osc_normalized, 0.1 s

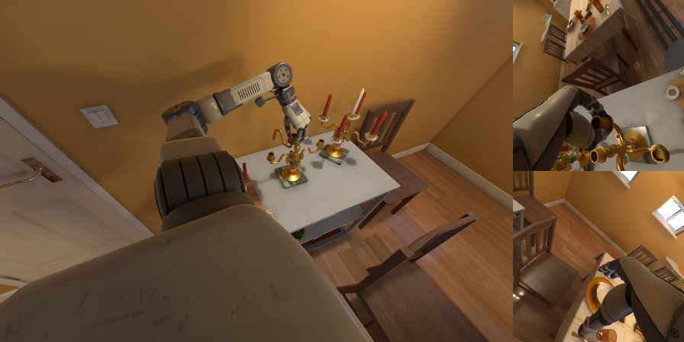R 487 -364 1315, 1 1 -100, 100 3 1, 96, tips 15 -12 123, 21 106 124, 4 106 125, -13 107 122, -28 104 102. L 431 520 1145, 12 13 -98, -34 94 9, 19, tips 15 -29 124, 25 -60 125, 7 -65 125, -10 -43 56, -22 -42 51. Base. Head 66 50. Camera 81 71 1601, 26 59 -77, 92 -40 0

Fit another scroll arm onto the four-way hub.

[0.000, 0.000, 0.000, 0.000, 0.000, 0.000, -1.00, 0.000, 0.000, 0.000, 0.000, 0.000, 0.000, 0.000, 0.000, 0.000, 0.000, 0.000, 0.000, 0.000, 0.000, 0.000, 0.066, -0.056, -0.062, -0.012, -0.005, -0.104, 0.92, 0.000, 0.000, 0.000, 0.000, 0.000, 0.000, 0.000, 0.000, 0.000, 0.000, 0.000, 0.000, 0.000, 0.000, 0.000, 0.000, 0.000, 0.000, 0.000, 0.000]
